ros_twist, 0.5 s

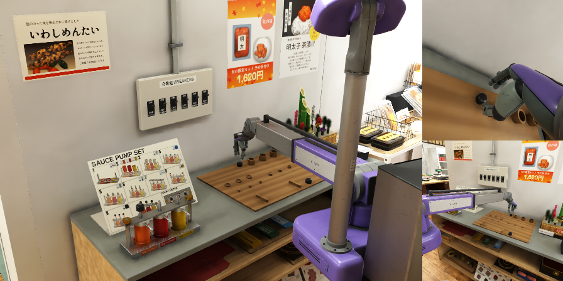R 940 0 74, 0 0 -100, 100 0 0, 44, tips 15 18 121, 24 77 123, 7 77 123, -8 31 78, -18 33 70. Base. Camera -859 899 925, 86 -35 -36, -38 -92 0

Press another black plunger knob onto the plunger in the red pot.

twist: {linear: {x: 0.009, y: -0.005, z: -0.076}, angular: {x: 0.00, y: 0.00, z: 0.00}}
gripper: {position: 0.044}
thumb: {thumb_x: 0.000, thumb_y: 0.000, thumb_z: 0.000}
index: {index_x: 0.000, index_y: 0.000, index_z: 0.000}
middle: {middle_x: 0.000, middle_y: 0.000, middle_z: 0.000}
ring: {ring_x: 0.000, ring_y: 0.000, ring_z: 0.000}
little: {little_x: 0.000, little_y: 0.000, little_z: 0.000}
cmd_vel: {linear: {x: 0.000, y: 0.000}, angular: {z: 0.000}}
